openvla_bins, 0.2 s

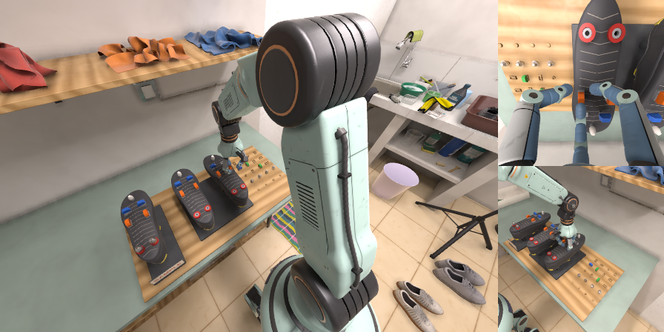R -70 1 693, -1 67 75, -99 9 -9, 31, tips 0 -23 146, 21 12 146, -20 12 146. Base. Camera 714, 0 -67 -75

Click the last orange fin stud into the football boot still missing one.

129 132 132 128 128 128 56 128 128 128 128 128 128 128 128 128 128 128 128
